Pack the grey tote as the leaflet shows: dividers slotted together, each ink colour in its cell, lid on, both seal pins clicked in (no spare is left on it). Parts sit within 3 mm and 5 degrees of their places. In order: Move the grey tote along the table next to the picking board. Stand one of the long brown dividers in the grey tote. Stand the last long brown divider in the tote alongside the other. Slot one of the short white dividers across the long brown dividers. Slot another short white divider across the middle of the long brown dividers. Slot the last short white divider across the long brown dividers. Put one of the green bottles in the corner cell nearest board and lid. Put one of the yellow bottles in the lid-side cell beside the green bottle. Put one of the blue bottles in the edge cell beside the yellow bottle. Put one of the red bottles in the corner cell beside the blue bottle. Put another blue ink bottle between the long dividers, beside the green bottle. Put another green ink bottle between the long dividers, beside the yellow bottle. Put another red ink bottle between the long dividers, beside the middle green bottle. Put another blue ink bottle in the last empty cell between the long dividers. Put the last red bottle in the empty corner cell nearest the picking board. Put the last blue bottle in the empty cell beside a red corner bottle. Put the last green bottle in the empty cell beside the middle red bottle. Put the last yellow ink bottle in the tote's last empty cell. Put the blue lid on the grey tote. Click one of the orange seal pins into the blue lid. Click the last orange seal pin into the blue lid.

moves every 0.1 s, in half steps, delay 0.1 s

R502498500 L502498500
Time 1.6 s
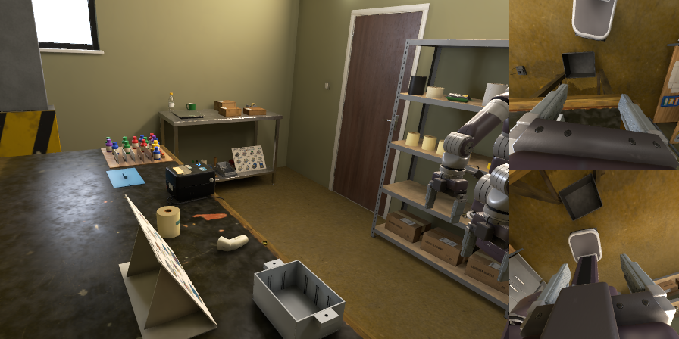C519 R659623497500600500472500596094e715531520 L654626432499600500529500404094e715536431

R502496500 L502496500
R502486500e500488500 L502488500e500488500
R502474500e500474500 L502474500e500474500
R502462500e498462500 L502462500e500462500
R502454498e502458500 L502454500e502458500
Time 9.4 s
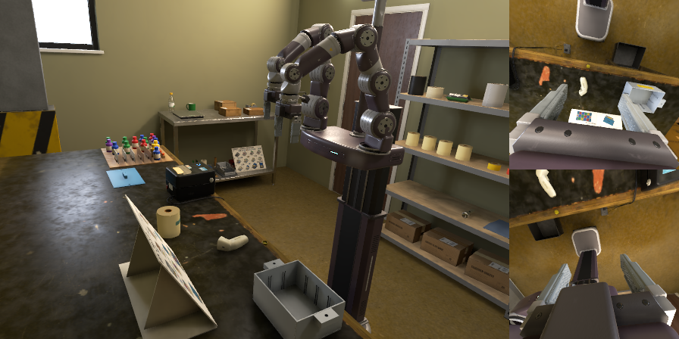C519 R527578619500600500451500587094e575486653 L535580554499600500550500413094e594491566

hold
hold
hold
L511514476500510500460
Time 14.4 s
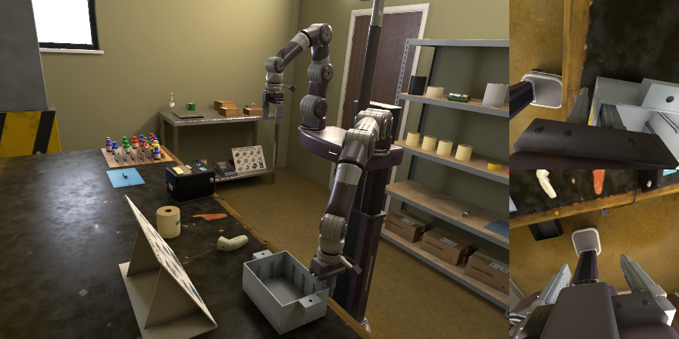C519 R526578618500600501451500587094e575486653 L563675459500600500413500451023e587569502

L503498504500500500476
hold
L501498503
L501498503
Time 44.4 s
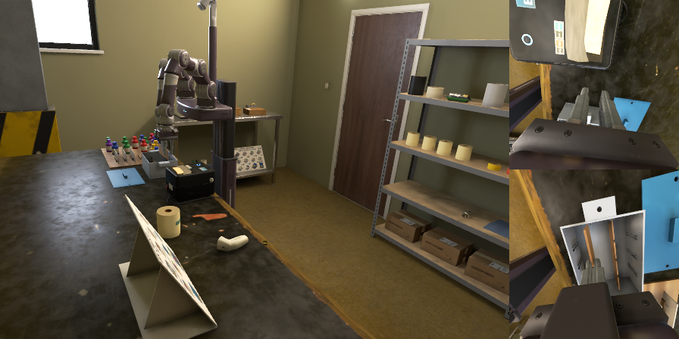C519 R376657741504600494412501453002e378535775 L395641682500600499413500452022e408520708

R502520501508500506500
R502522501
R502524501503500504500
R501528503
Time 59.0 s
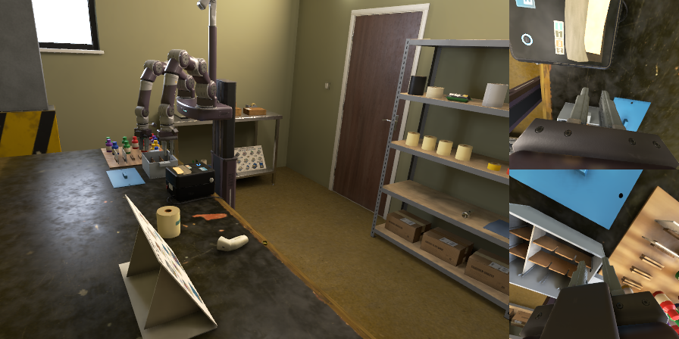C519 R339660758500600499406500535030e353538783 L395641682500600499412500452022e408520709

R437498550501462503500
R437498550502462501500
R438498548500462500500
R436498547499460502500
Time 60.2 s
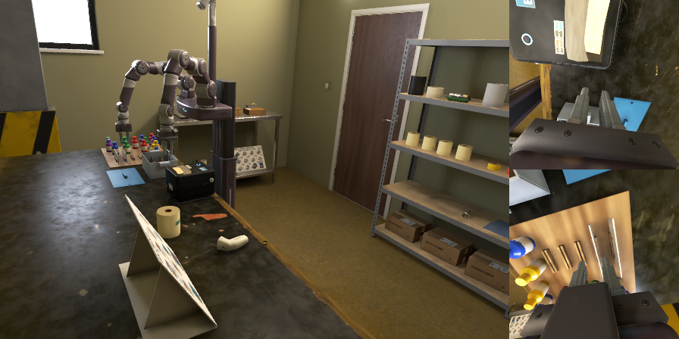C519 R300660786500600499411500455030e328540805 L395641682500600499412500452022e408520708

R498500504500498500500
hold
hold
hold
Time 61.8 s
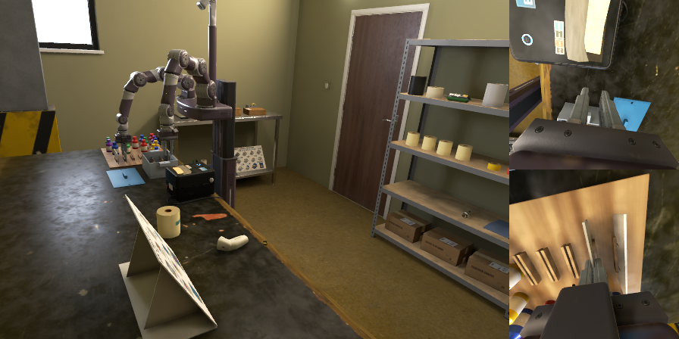C519 R299679787500600500413500451002e325558804 L395641682500600499412500452022e408520709

hold
R502494501
R502472501
R501446503
R501420503
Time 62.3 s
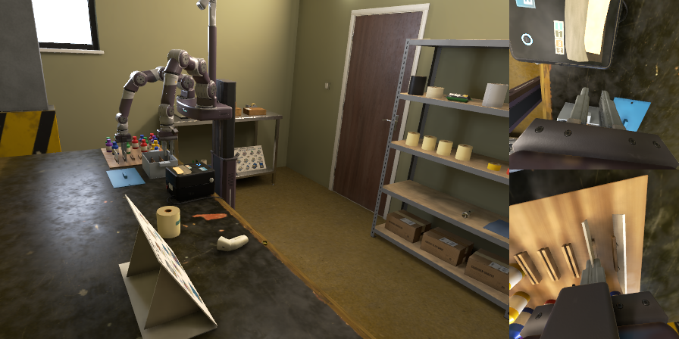C519 R299677787499600500413500451002e325556804 L395641682500600499412500452022e408520709

R501402503
R509400500
R515414496501502498500
R525442490501514498500
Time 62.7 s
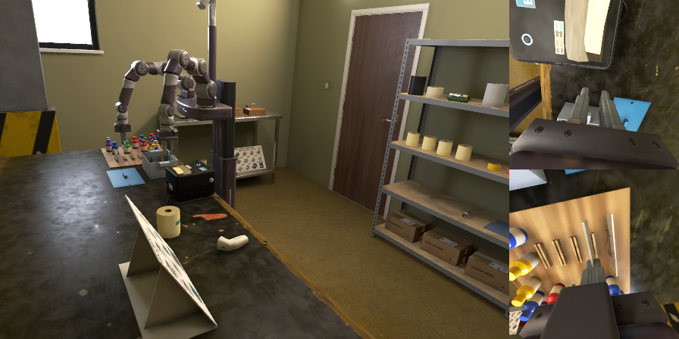C519 R299658787499600500413499451002e328539806 L395641682500600499412500452022e408520708

R535466481498526499500
R546486473498534499500
R554496470496538500500
R559500468496538500500
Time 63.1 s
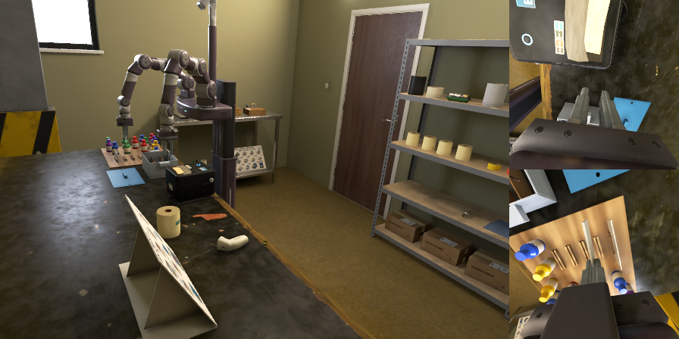C519 R306650783499600499406498466002e334531804 L395641682500600499412500452022e408520708

R559500468496538500500
R559500468496538498500
R558502470496538498500
R556502469496538500500
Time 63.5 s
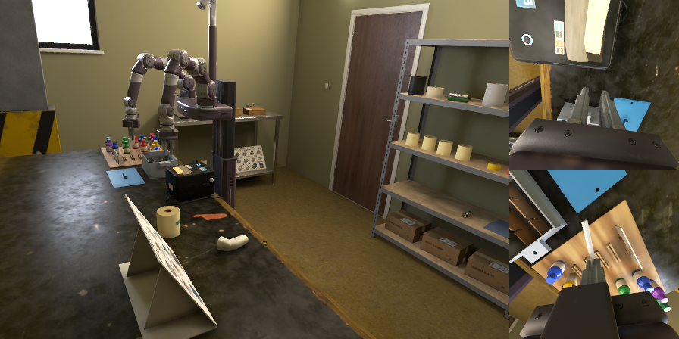C519 R318650775498600498400497493002e341529798 L395641682500600499412500452022e408520709

R557500467496538500500
R559500468496536500500
R559500468496536500500
R556500469496538498500
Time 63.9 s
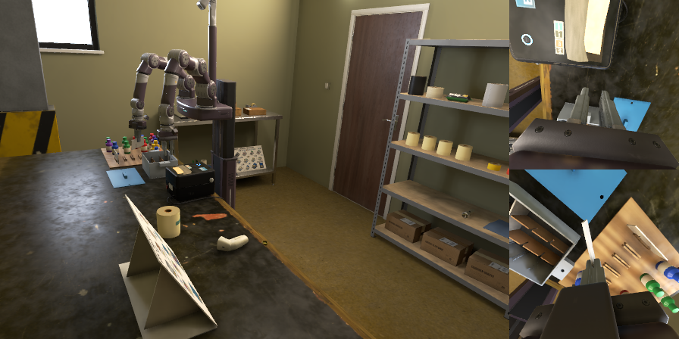C519 R329651768496600496402497520002e349529792 L395641682500600499412500452022e408520709

R556500469496538498500
R556500469496538500500
R558500470496538500500
R559500468496538500500
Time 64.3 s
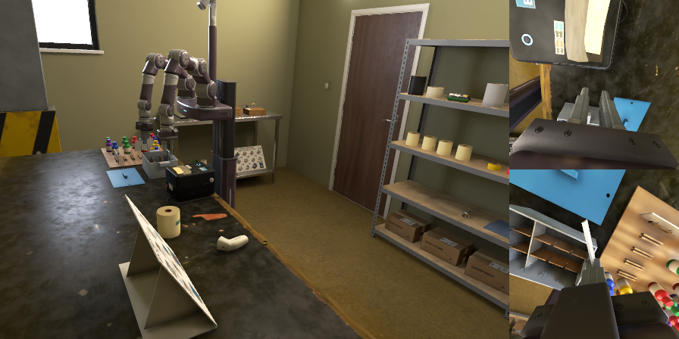C519 R341651761494600495411497546002e357529787 L395641682500600499412500452022e408520709

R559500468496538500500
R558500470496538500500
R558500470496540498500
R558500470496538498500
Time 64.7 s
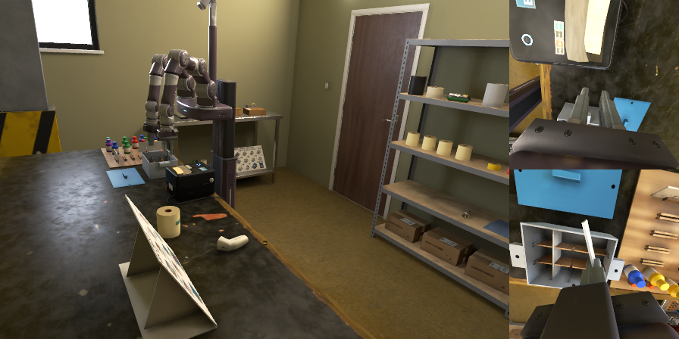C519 R353652754492600495427498569002e367530784 L395641682500600499412500452022e408520709

R556502471496536498500
R546498477497530501500
R534496485497522501500
R519496493498512499500
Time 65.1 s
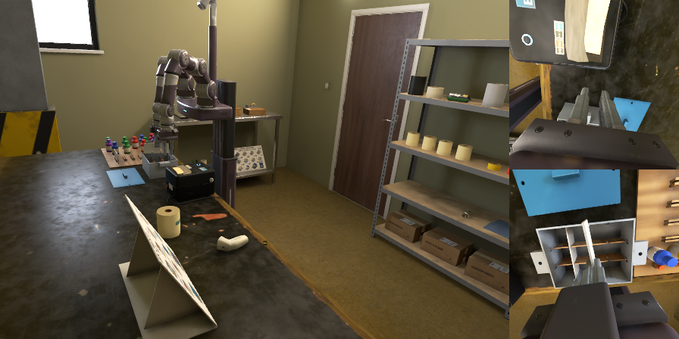C519 R364652747490599495447499585002e376532781 L395641682500600499412500452022e408520709

R507500499498506499500
hold
R501502503500500500500
hold
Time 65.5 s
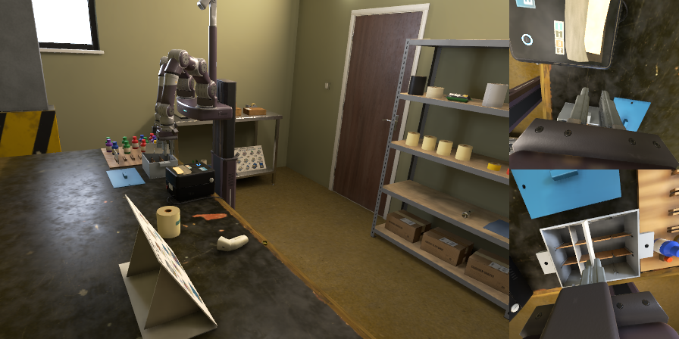C519 R366652746490599495453500588002e378532781 L395641682500600499412500452022e408520709

hold
hold
R501506503
R503514504
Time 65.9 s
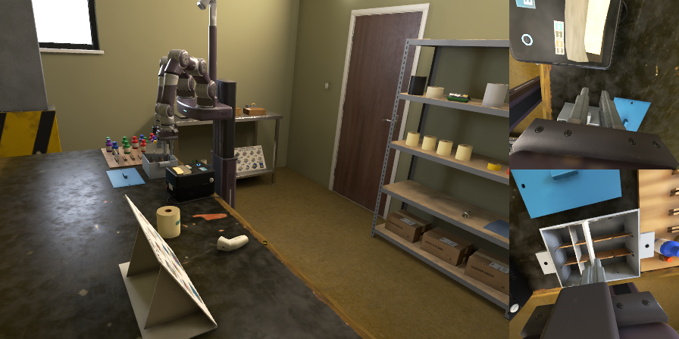C519 R366652746490599495453500588002e378532780 L395641682500600499413500452022e408520709

R503518504
R503516504
R505512504
R506508505
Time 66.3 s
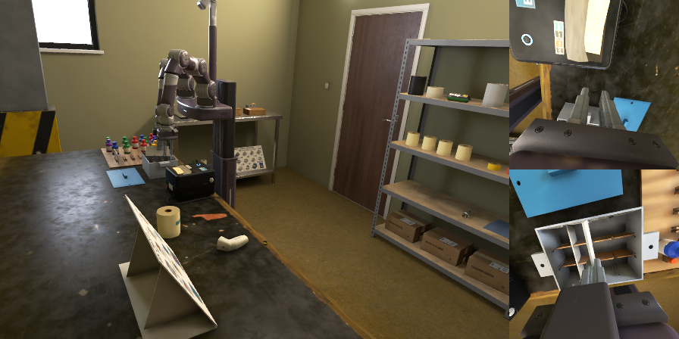C519 R367656746490599495453499588002e378535779 L395641682500600499412500452022e408520709

R503508504503498495500
R499512502505500489500
R497516501506500487500
R497518501505500489500
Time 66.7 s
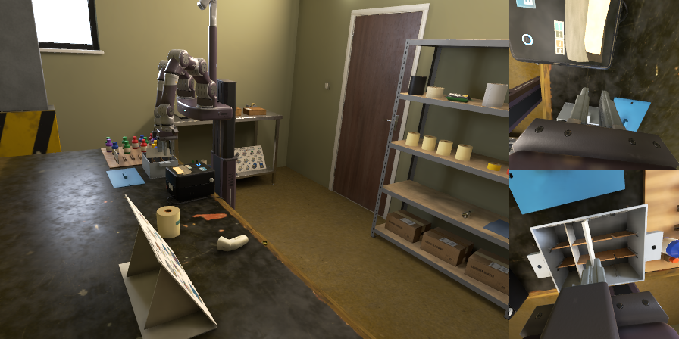C519 R367659746495600498453499588002e377537778 L395641682500600499412500452022e408520709

R499518502504500491500
R499522502
R499526502
R501532503
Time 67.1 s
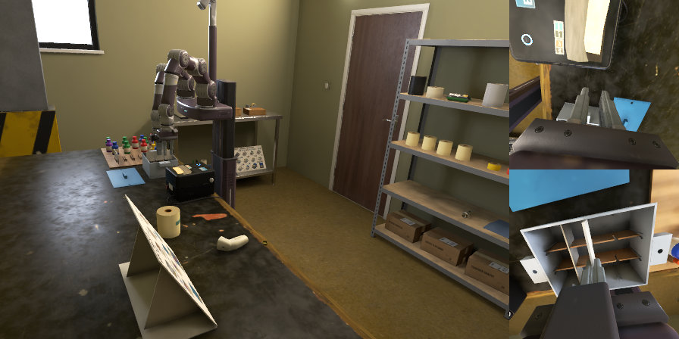C519 R367663746500600501452499588002e374542776 L395641682500600499412500452022e408520709

R501536503e496532485 Le503502499
R501542503
R499544502
R501544503
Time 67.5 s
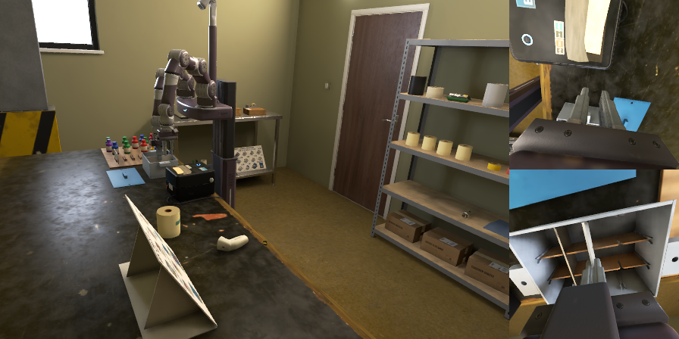C519 R367672746500600501452499588002e373549774 L395641682500600499412500452022e408520709

R501536503
R501526503
R501518503
R501512503
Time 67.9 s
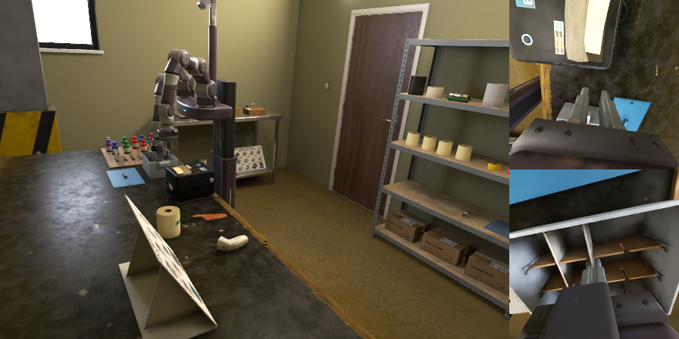C519 R367679746500600501452499588002e373556772 L395641682500600499412500452022e408520709

R501506503
hold
hold
R501506503500500500514
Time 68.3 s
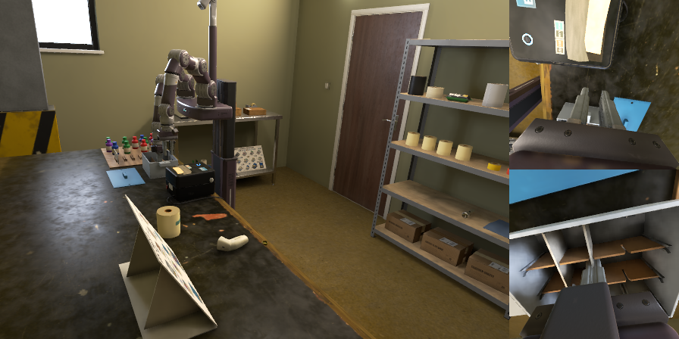C519 R367680746500600501452499588002e373558772 L395641682500600499412500452022e408520709

hold
hold
hold
R501480503
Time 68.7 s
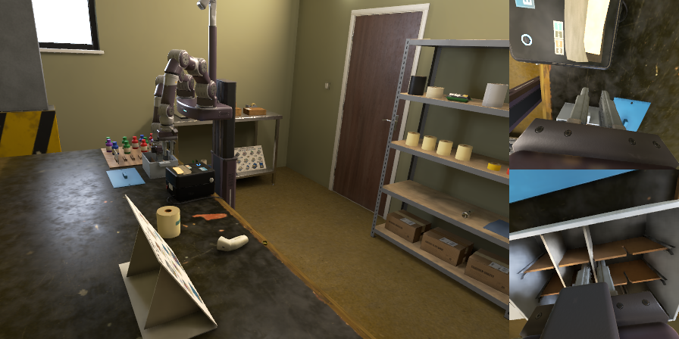C519 R367681746500600501452499588016e373558772 L395641682500600499412500452022e408520709

R501452503
R501430503
R500422504
R494428508500494500500
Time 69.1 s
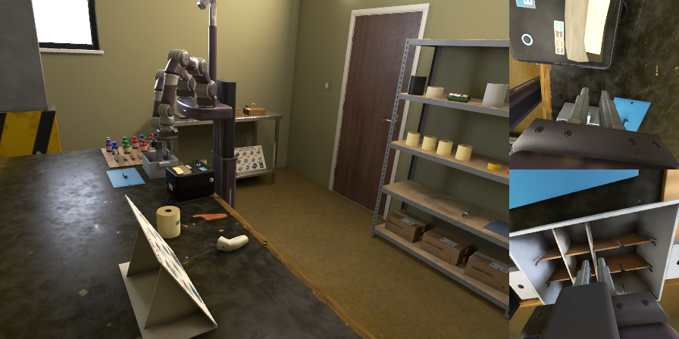C519 R367671746500600500452500588016e373551773 L395641682500600499412500452022e408520709

R478442514500486500500
R459462521502478501500
R443482528502470501500
R436496532500464500514
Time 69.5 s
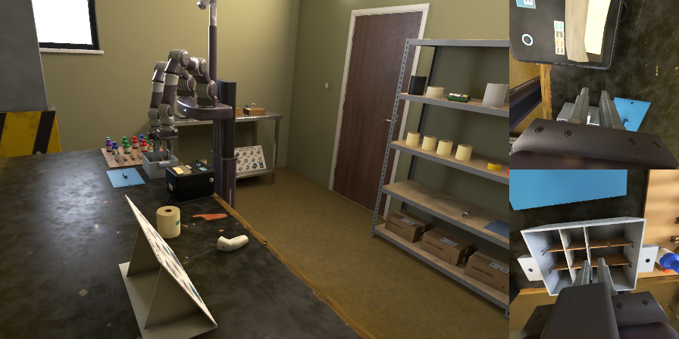C519 R361660748500600500442500582016e370539777 L395641682500600499412500452022e408520709

R434498533500460500500
R432498532502460501500
R431498534502462501500
R434498533502462501500
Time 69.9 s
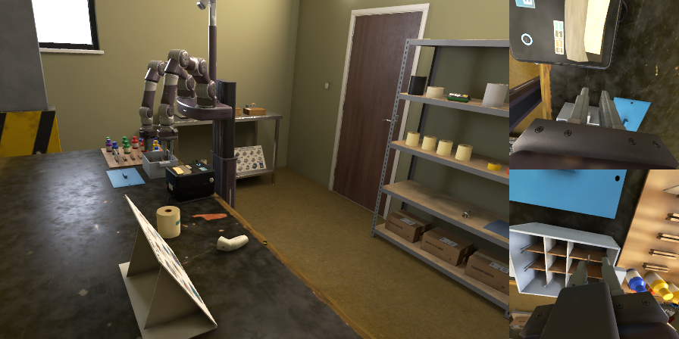C519 R347660755500600500422500562030e360539781 L395641682500600499412500452022e408520709

R434498533499462502500
R432498532499460502500
R432498532499460502500
R432498532501462503500
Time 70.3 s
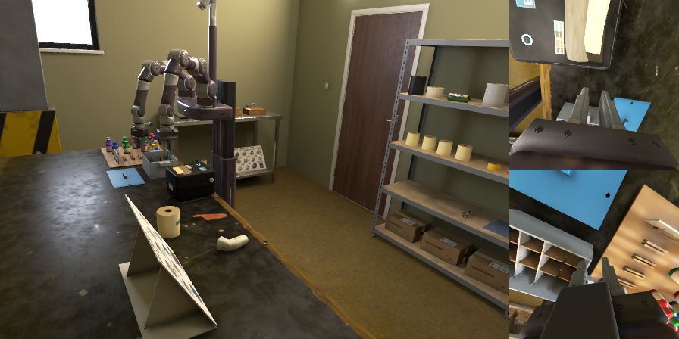C519 R333660761501600500407500538030e351539786 L395641682500600499413500452022e408520709

R434498533501462503500
R434498533499462502500
R434498533500462500500
R432498532502462501500
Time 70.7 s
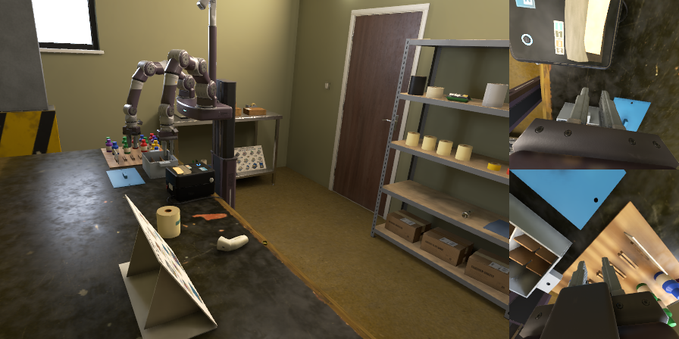C519 R319660767500600500401500511030e342540791 L395641682500600499412500452022e408520709

R432498532501460503500
R434498533499460502500
R434496533499462502500
R434496533501462503500
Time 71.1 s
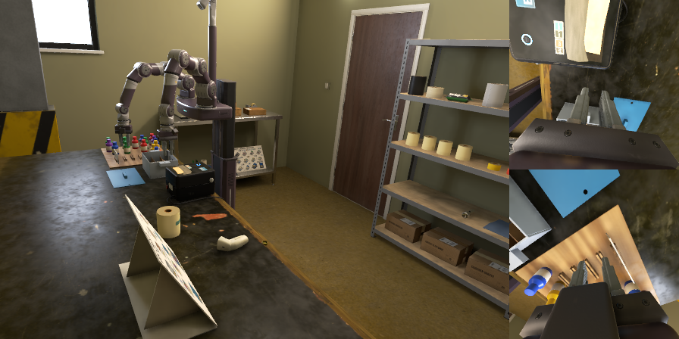C519 R304660774501600500402501482030e334542797 L395641682500600499412500452022e408520709

R432496532501462503500
R439498531500466500500
R448496526500470500500
R465498519499480502500
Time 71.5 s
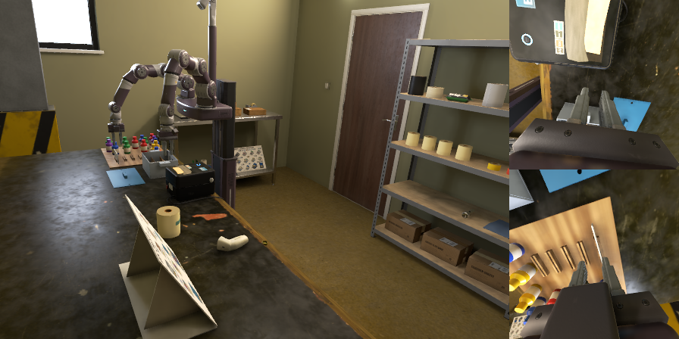C519 R291659780501600500409501458030e327546803 L395641682500600499412500452022e408520709

R485500508499490502500
hold
hold
hold
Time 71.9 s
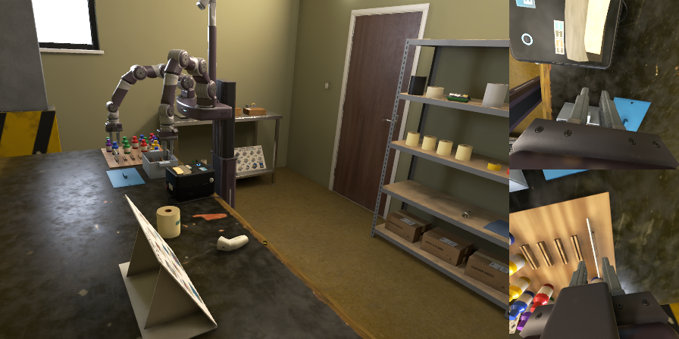C519 R288660781500600500413500451030e325548805 L395641682500600499412500452022e408520709

hold
hold
R501528503502500501485
R501558503
R501574503
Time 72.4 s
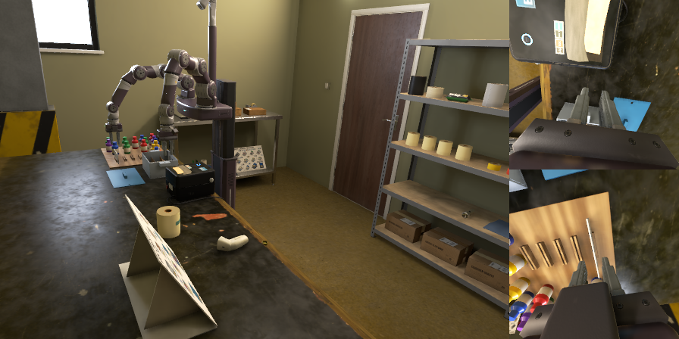C519 R288662781500600500413500451021e325549805 L395641682500600499412500452022e408520709

R499570502
R501558503
R501538503
R501518503
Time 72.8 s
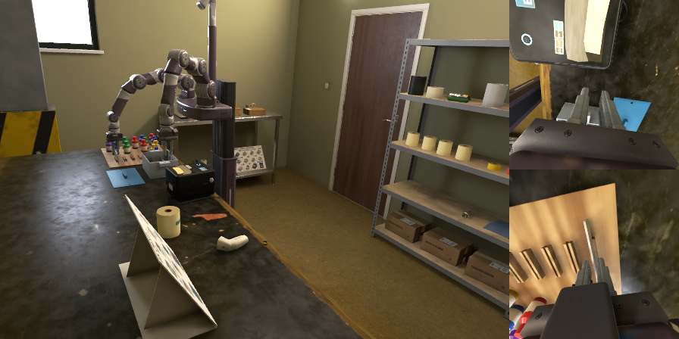C519 R288676781500600501413501451015e324563804 L395641682500600499412500452022e408520709

hold
R502500501
R502498501500500500485
R501498503
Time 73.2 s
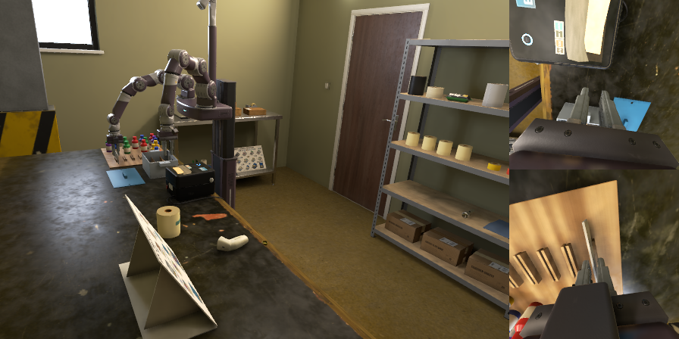C519 R288679781500600501413500451015e324565804 L395641682500600499412500452022e408520709

hold
hold
R501494503
R501474503
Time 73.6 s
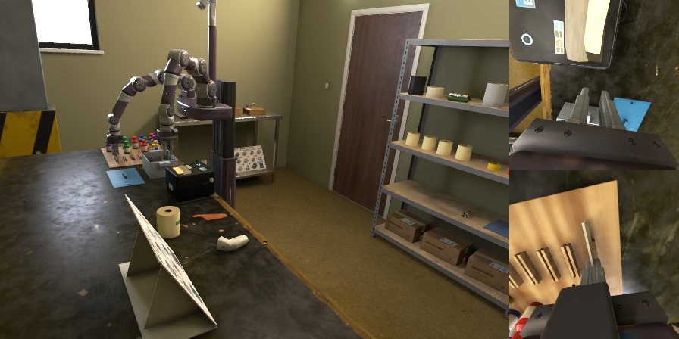C519 R288679781500600501413500451002e324565804 L395641682500600499412500452022e408520709

R501448503
R501420503
R504402502
R508400502
